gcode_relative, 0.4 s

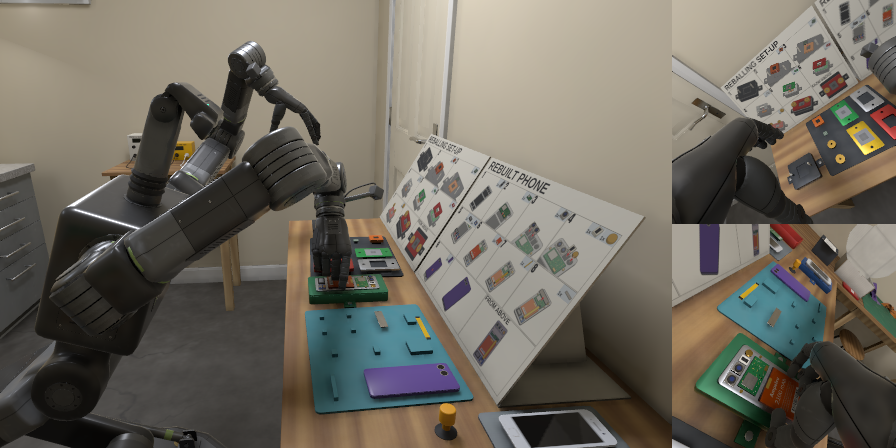R 497 -35 22, 0 1 -100, -4 -100 -1, 27, tips 16 18 107, 16 76 108, 7 45 63, -10 43 56, -22 42 51. L 419 292 271, 0 0 -100, -100 0 0, 96, tips 15 12 123, 21 -106 124, 4 -106 125, -13 -107 122, -28 -104 102. Base. Camera 387 -841 419, 12 94 -31, 99 -13 0

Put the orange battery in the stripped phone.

T1 G91 G1 X1.3 Y-0.7 Z-1.2 A-0.8 B-1.8 C0.0 S11.7
